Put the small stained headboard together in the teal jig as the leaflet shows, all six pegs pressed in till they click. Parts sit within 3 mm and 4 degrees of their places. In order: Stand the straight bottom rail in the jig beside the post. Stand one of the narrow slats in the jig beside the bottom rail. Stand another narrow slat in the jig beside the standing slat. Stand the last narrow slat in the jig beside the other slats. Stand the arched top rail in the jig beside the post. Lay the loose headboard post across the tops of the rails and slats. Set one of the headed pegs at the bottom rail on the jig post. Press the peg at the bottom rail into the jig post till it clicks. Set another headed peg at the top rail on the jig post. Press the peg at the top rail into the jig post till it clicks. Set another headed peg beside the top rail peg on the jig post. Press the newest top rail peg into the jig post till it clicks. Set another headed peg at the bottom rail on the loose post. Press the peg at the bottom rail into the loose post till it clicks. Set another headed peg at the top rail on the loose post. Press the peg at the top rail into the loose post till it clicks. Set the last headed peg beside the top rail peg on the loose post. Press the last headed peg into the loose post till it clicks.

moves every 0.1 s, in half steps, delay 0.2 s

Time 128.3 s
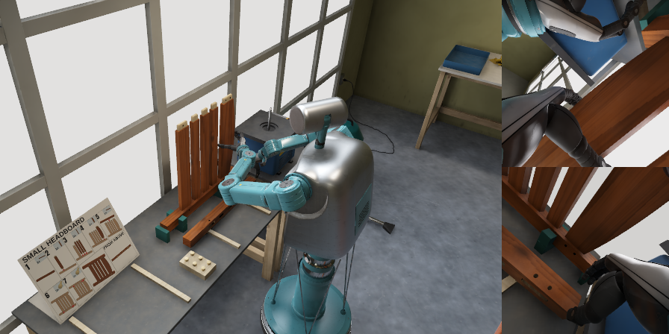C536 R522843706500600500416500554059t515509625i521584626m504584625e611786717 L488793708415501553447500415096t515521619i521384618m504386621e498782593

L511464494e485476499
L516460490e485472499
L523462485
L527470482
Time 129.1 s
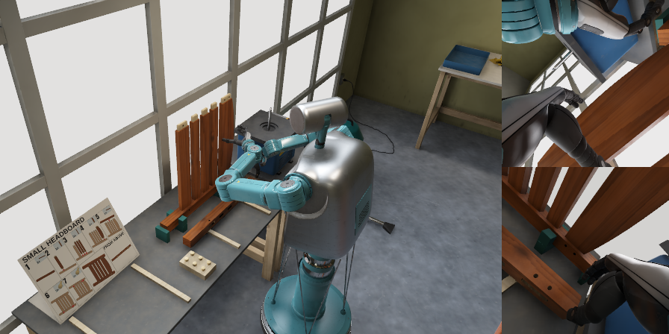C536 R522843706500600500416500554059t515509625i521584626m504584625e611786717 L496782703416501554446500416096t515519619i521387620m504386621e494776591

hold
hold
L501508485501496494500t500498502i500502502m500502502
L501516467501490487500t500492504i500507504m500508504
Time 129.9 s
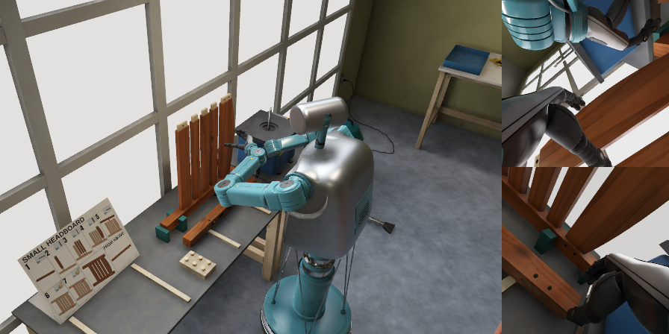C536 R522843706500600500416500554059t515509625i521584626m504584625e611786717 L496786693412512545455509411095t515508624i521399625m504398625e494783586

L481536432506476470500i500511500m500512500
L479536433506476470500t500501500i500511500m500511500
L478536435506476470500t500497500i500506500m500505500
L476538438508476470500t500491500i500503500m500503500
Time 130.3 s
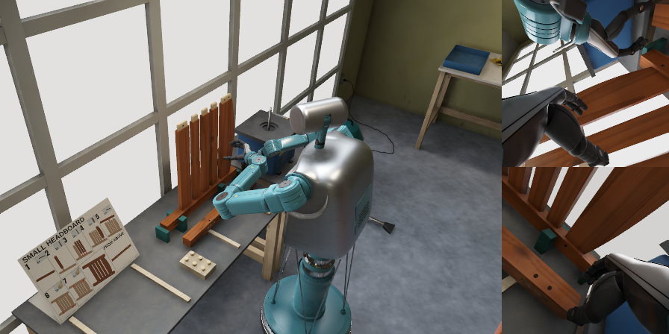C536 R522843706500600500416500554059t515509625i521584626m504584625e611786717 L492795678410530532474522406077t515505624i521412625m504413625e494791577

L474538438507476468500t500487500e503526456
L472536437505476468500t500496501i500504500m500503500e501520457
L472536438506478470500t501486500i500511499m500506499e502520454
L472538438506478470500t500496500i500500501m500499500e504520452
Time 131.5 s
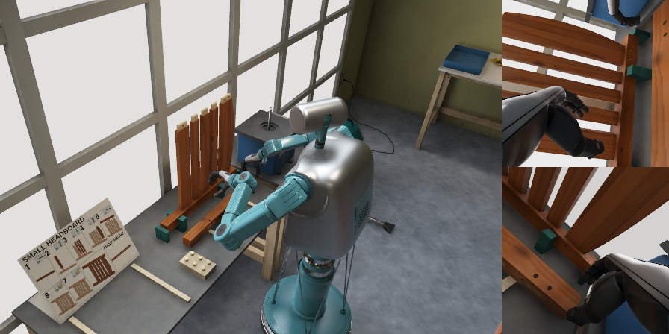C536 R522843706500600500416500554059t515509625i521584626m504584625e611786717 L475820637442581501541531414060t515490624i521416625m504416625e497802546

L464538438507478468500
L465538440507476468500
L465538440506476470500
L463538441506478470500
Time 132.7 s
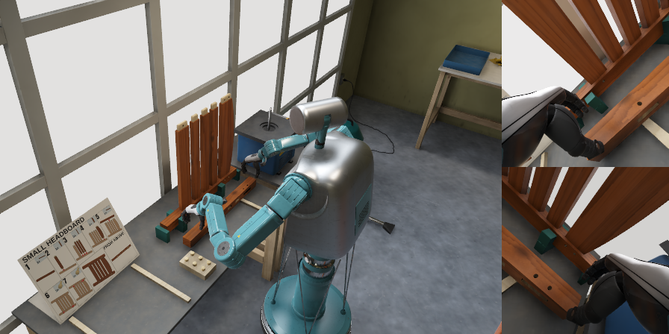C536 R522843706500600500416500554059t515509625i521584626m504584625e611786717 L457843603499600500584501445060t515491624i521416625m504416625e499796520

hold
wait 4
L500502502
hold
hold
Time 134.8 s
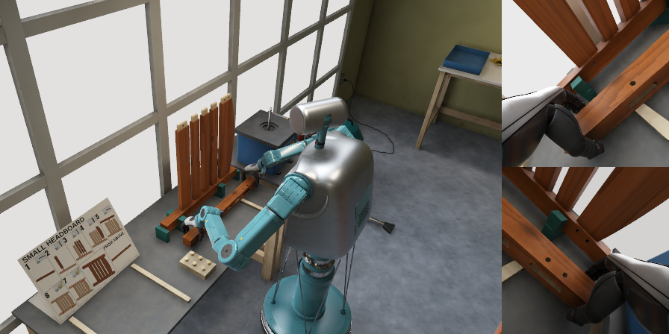C536 R522858705500600501416500554059t515509625i521584626m504584625e611792713 L457859603501600500584499446060t515491624i521416625m504416625e503801522

hold
Rt500505500i500496500m500495500 Lt500495500i500505500m500505500
Rt500504500i500495500m500495500 Lt500496500i500505500m500505500
Rt500504500i500495500m500495500 Lt500496500i500505500m500505500
Rt500504500i500494500m500495500 Lt500496500i500505500m500505500
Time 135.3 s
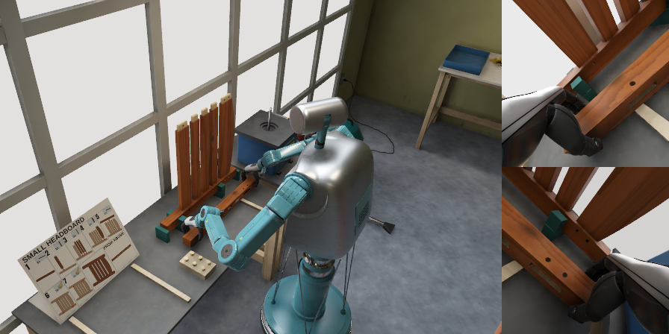C536 R522858705500600501416500554049t515515625i521579626m504578625e611792713 L457859603501600500584499446049t515485624i521422625m504422625e503801522

Rt500504500i500494500m500495500 Lt500496500i500499500m500499500
Rt500500499i500498500m501500500 Lt499500500i500499500m500499500
Rt501514498i500491498m500496499 Lt501488498i500508499m500505499
Rt502528493i499483495m500492497 Lt502474493i499518496m500511497
Rt503538488i499476493m500487496 Lt503464488i499525493m500514496
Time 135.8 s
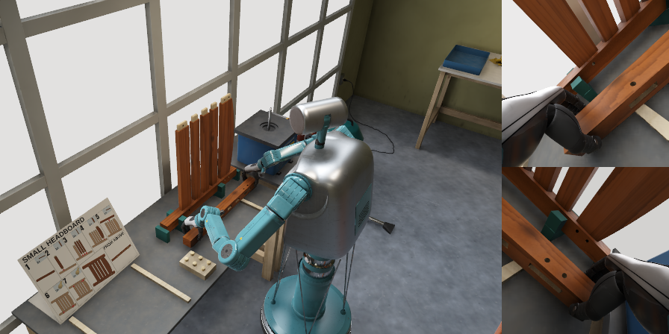C536 R522858706500600501416500554043t515516624i521574626m504575626e611792713 L457858603501600500584499446044t515482625i521423625m504423625e503801522

Ri499476493
R500496500t504538487i499475492m501486496 L500494500t503464488i500525493m500514496
R500488500 L500488500
R500478500 L498478500
R500470500e498482511 L498470500
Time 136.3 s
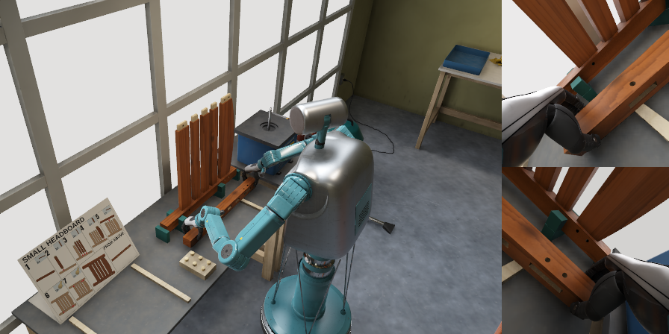C536 R522858705500600500416500554038t515519624i521573625m504573625e611792713 L457858603501600499584499446039t515480624i521426625m504426625e503800522

R500470500 L500470500
R500478500 L502478500
R500488500 L502488500
hold
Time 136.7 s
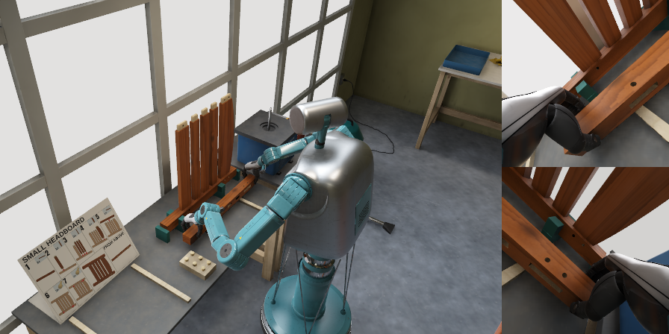C536 R522853705500600501416500554038t515519624i521573625m504573625e611789715 L456853603501600500584499446039t515480624i522427625m504426625e502799521

L500496500
R500498500
L500498500
R500494500 L500496500502500502500
R498476500503500503500 L498476500503500505500
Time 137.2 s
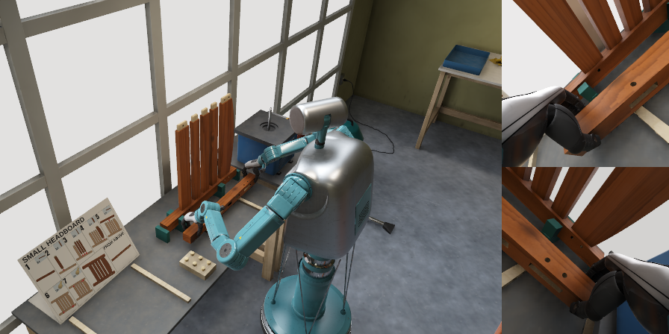C536 R522852705500600501416500554038t515519624i521573625m504573625e611789715 L457852603501600500584499446039t515480624i522427625m504426625e502799521

R496452499506500509500 L496452499506500509500
R494424499509500514500 L494424499509500514500
R492402500512500520500 L494404499512500520500e491470469
R490388500515500521500 L494390499515500521500
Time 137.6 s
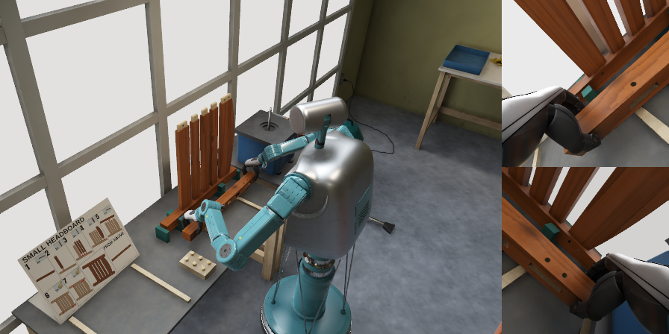C536 R521845705496600503416495554038t515519624i521573625m504573625e613787717 L456845603496600503584505446039t515480624i522427625m504426625e501796518

R488384501515500521500 L491386498515500523500
R488384501515498523500e503470516 L491386498515500523500
R490386500515498523500e501468514 L490386500515500523500
R490384500515500523500e497472513 L490386500517500523500
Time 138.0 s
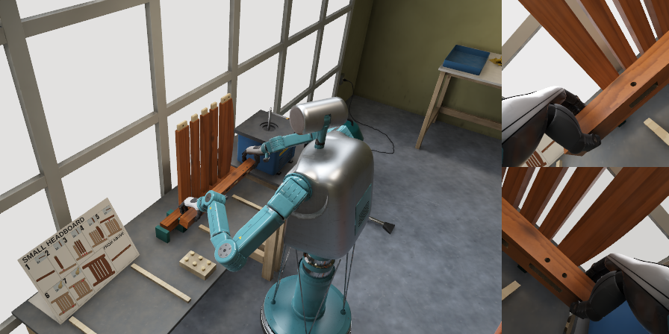C536 R518822706480597514418476552038t515519624i521573625m504573625e615781720 L453823603480597513582524448039t515480624i522427625m504426625e499790512

R490384500515500523500e492474510 L492386500518500525500
R490386500515500523500e490474510 L491388498516500525500
R488386501516500525500e488474509 L489386498516500525500
R488386501516500525500e483476508 L489388498516500525500
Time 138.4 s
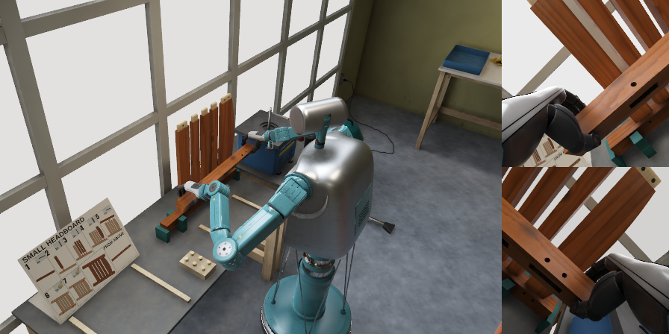C536 R516797706464590524424456548038t515519624i521572625m504573625e613775722 L451799604464590524576544452039t515480624i522427625m504426625e497784509

R489386498518500525500e481476506 L490388500516500525500
R490386500518500525500e481476506 L490388500518500525500
R490388500516500527500e481476506 L490388500518500527500
R492388500516500527500e479476505 L490388500519500529500
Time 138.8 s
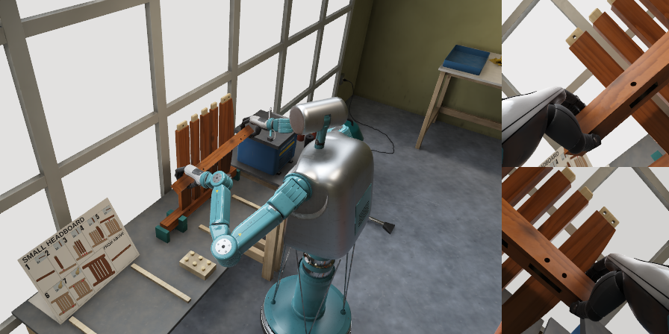C536 R513773707448578535434438541038t515519624i521572625m504573625e610770723 L448775604449579534567562459039t515480624i522427625m504426625e495779509

R492388500519500529500e478478503 L490388500519500529500
R492388500519500531500e480478502 L488390501519500531500
R490392502521500530500e480480502 L489392504519500533500
R487398507521500532500e482486500 L485396507521500532500
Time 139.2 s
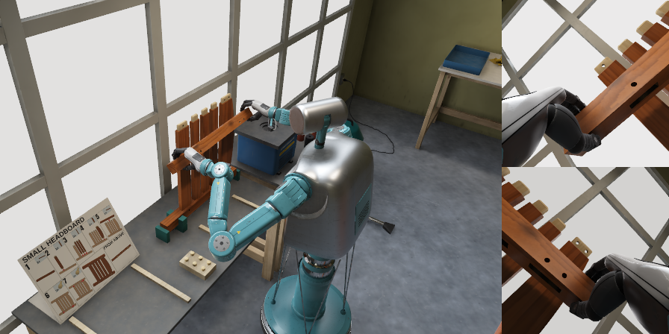C536 R510749707434561543448421532038t515519624i521572625m504573625e605766724 L445751604434562543553579468039t515480624i522427625m504426625e491777512

R486406511522500534500e485492499 L482402512522502534500
R481420516520500535500e489500498 L478418519522502536500
R476436524520500535500 L473434524522500536500
R466458534520500535500 L466454532522500534500
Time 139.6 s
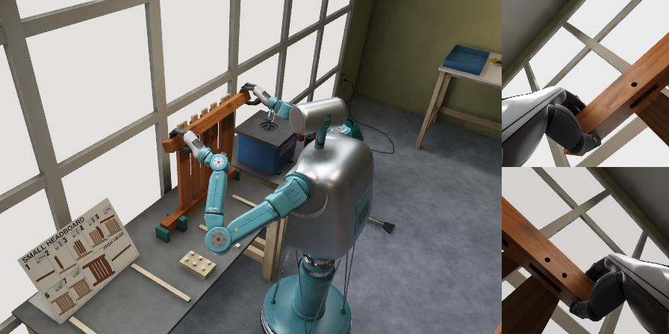C536 R507727709422537551468407519038t515519624i521572625m504573625e602764724 L441729607423537551532593481039t515481624i522427625m504427625e488778520

R461478539520500535500 L461472537521500532500
R463498537517500529500 L463492537517500529500
R470512531513500522500 L469508529513498522500e516550562
R483520518509500512500 L483516516507498513500
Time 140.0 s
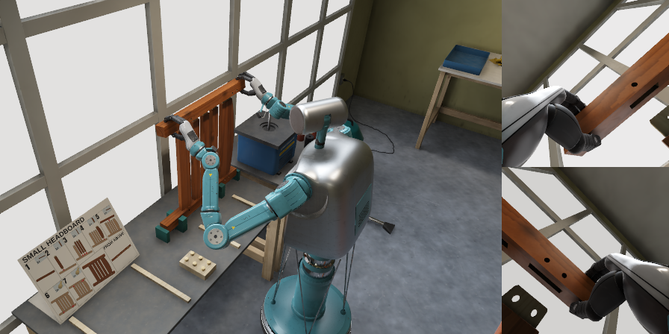C536 R499719716417510554492400506038t515519624i521572625m504573625e599770722 L433719614417510555509599495039t515481624i522427625m504427625e488788534

R495520505e503512497 L495520505503500505500t503462486i498523493m501513496
R502512500 L502512500
hold
hold
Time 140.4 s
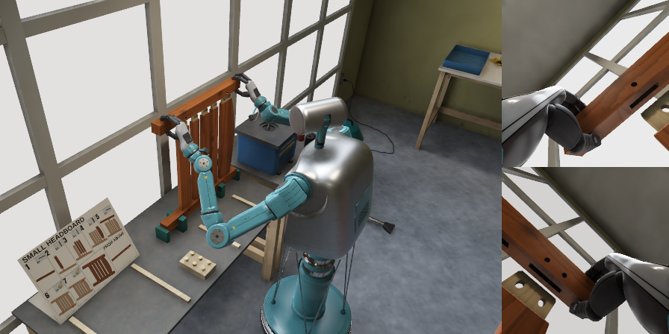C536 R496722719416501554499400500038t515519624i521572625m504573625e599774721 L430722617416501555501600499039t515481624i521427625m504427625e491794539

hold
L500498498
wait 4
L500502500
R502500500 L500504500
R502506500 L500510500
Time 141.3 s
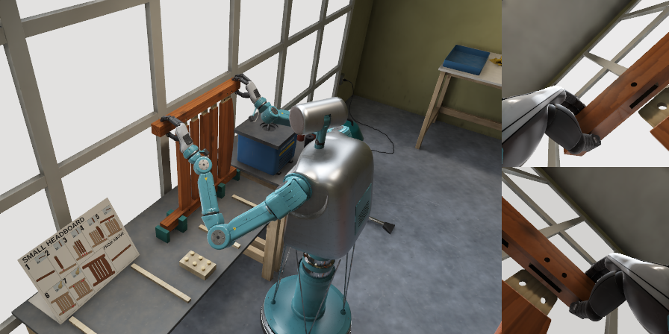C536 R496723719416501554499400500038t515519624i521572625m504573625e599774721 L430723617416501555501600499039t515480624i521427625m504427625e491794539

R502512500 L500512500
R502514500 L500516500
R502516500 L500516500
R500518500 L502518500
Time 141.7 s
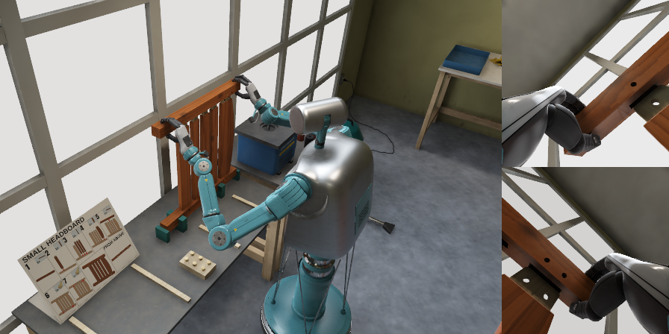C536 R496725719416501555499400500038t515519624i521572625m504573625e600775720 L430725617416501555501600499039t515480624i521427625m504427625e493796540

R500520500 L502520500
R500520500 L500520500
R502520500 L500520500
R500518500 L500516498
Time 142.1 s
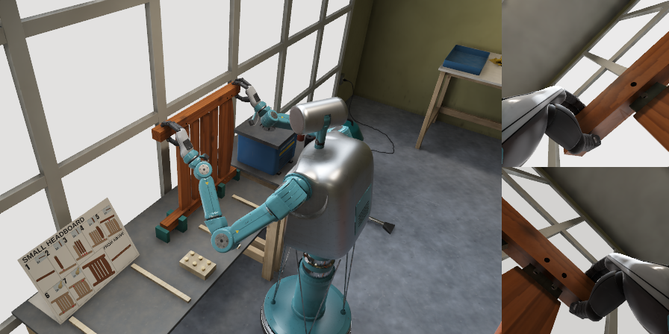C536 R496729719416501555499400500038t515519624i521572625m504573625e601777720 L430730617416501555501600499039t515480624i521427625m504427625e495800541

R500512500 L502512498
R500506500 L500506500
hold
hold
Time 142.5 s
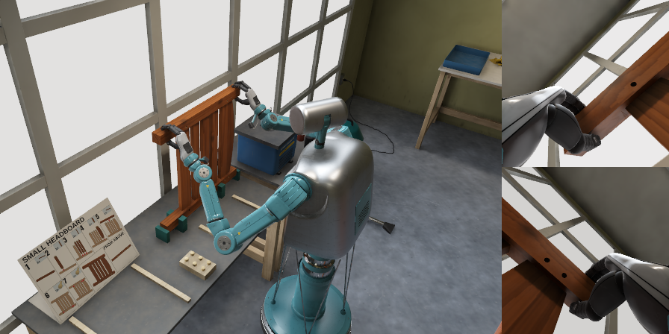C536 R496732719416501555499400500038t515519624i521572625m504573625e601779719 L430732617416501555501600500039t515480624i521427625m504426625e497802541

hold
R500502500t501520495i500487497m500493498 L500502500t501481496i500512498m500507499
Rt500499500i500499500m500499500 Lt500501500i500501500m500501500
Ri500501500m500501500 Li500499500m500499500
Rt500499500i500501500m500501500 Lt500501500i500499500m500499500
Rt500499500i500502500m500502500 Lt500501500i500499500m500498500
Rt500498500i500502500m500502500 Lt500502500i500498500m500498500
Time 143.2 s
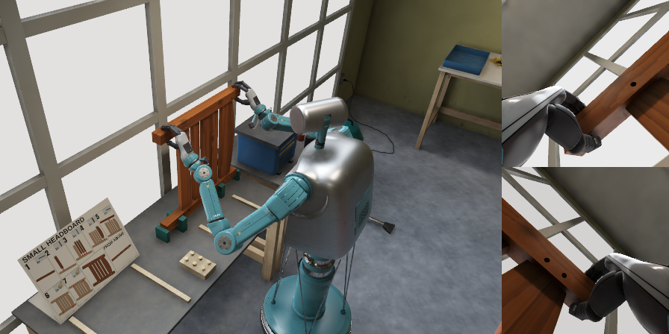C536 R496732719416501555499400500043t515517624i521575626m504575626e601779719 L430732617416501555501600500043t515482624i521425625m504424626e498802542

Rt500493500i499508500m500508500 Lt500508500i500492500m500492500
Rt500490500i499513500m500513500 Lt500507500i500490500
Rt500492500i500509500m500509500 Li500494500m500496500
Rt500496500i500503500m500503500 Lt500501500i500501500m500500499
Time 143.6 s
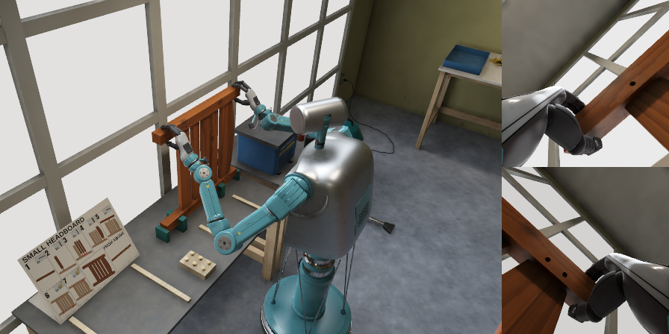C536 R496732719416501555499400501057t515511625i521583626m504583626e601779719 L430733617416501555501600500056t515488624i521417626m504417626e498802542

hold
Lm500501500
R509500494 L511500494
R525500484e520492506 L529498481
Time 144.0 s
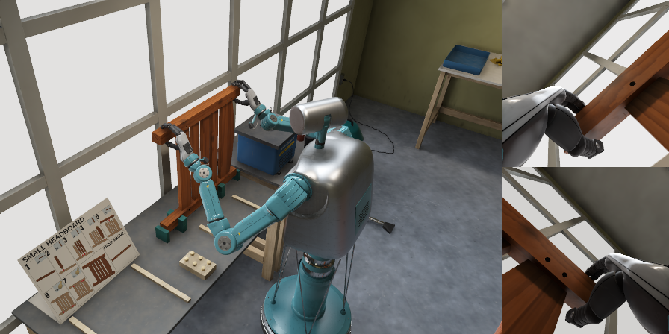C536 R496732719416501555499400501064t515507624i521586626m504586626e601779719 L430733617416501555501600500057t515489624i521418626m504417625e498802541

R544496476498498498500 L544510466499500496500
R555490472489494494500 L551526450496498489500e524500423
R549486479480488492500 L541554444492498481500e531496405
R534482495475484489500 L521578446486498474500e536490404
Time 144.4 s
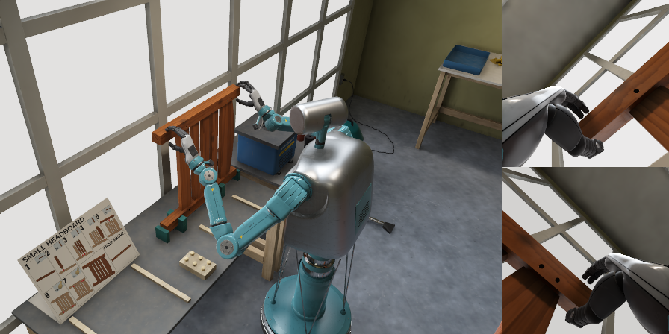C536 R504731715415504553498400504064t515507624i521586626m504586626e608777721 L438735611416505554505600498057t515489624i521418626m504418625e501803532

R518482508471482488500 L505594450485498468500e540486410
R510480516469482488500 L502598451485498467500
R506484517469482488500 L501600449482496465500
R504486520469480488500 L500600451482496465500
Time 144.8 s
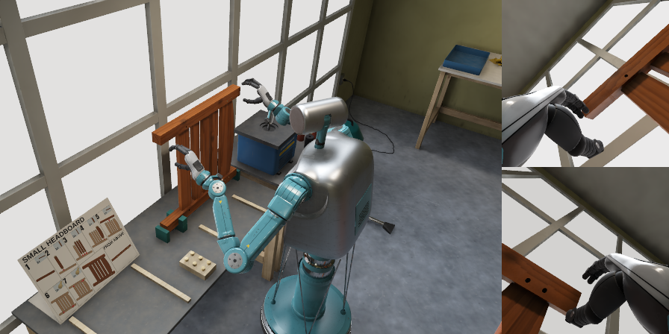C536 R509728715410521539488403523064t515507624i521586626m504586626e615770724 L441754600419527552525596489057t515489624i521418626m504418625e510800512

R501488522469480488500 L500600453482496465500
R499490523468482486500 L502600453482496465500
R497492523468482486500 L506600452482496465500e527458445
R497494523469480488500 L510598453482496465500e522454450
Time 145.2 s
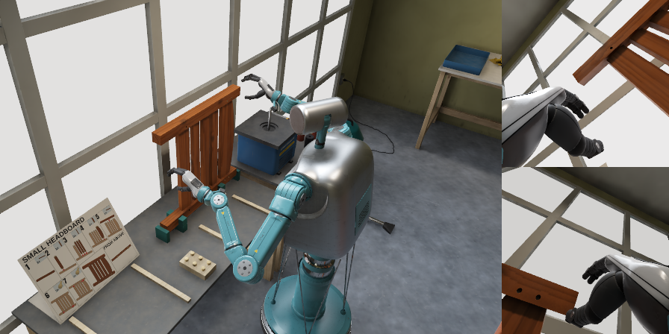C536 R509726719409536520475413542064t515507624i521586626m504586626e620763725 L442776589428553545549585478057t515489624i521418626m504418625e518794499

R495496526469480488500 L517596453482494463500e520456459
R495498526469480488500 L521594455482494463500e517458466
R497498523469482488500 L527592455482494463500e516462470
R497500523468482486500 L533592456482494465500e513464475
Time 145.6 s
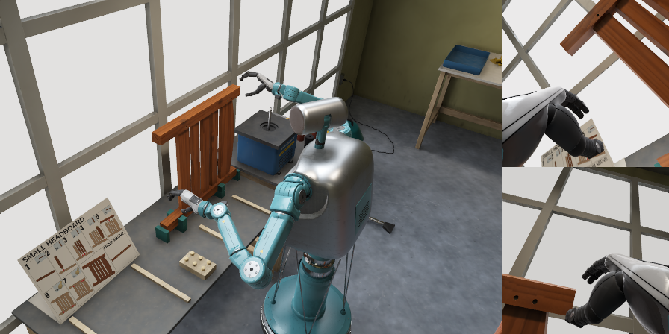C536 R508726723411546498461426555064t515507624i521586626m504586626e623757726 L445798579443575535569566470057t515489624i521418626m504418625e523786490

R495500524468480486500 L537590455480494465500e511468477
R495502524469480488500 L542588456480494463500e508472482
R495502524469482488500 L546586455480492463500e507474484
R496502521469482488500 L549586454482492465500e506476489
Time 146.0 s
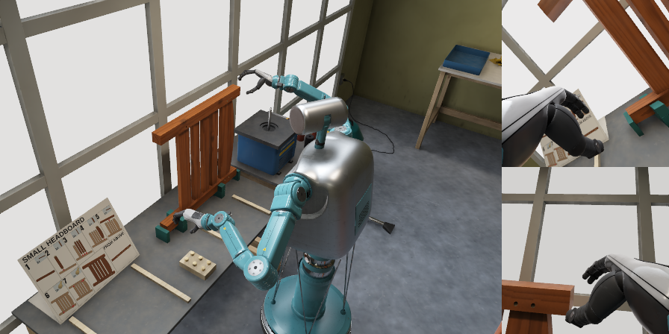C536 R508726727418551475447444564064t515507624i521586626m504586626e623753726 L454817569464591522584542466057t515489624i521418626m504418625e526779485

R496504517469480488500 L552586456482494465500
R494506518469480488500 L552588456482494463500
R491504516469480488500 L545584462483494469500
R488504513468480486500 L534576470487494476500
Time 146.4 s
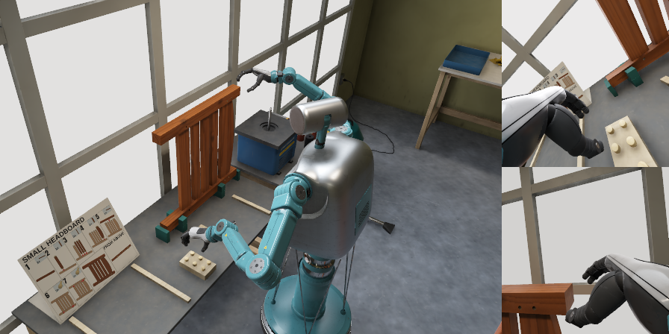C536 R507727731427549453434464566064t515507624i521586626m504586626e619752727 L466836559488599508593514467057t515489624i521418626m504418625e527775483

R488506509468480486500 L520564481491496486500
R485508505469482488500 L510548492
R482510502471482488500 L502528500500500498500e497510505
R479510496473482489500 L500512500e496500501
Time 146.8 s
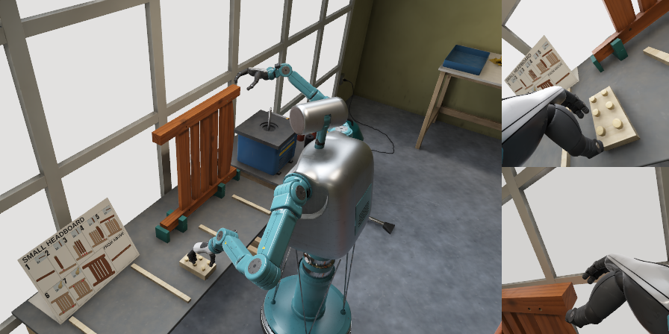C536 R505728732439542433422486561064t515507624i521586626m504586626e609752726 L471850554499600501595501470057t515489624i521418626m504418625e527778484

R476510485478486493500
R474514473487494495500
R476516466495498497500
R476516466
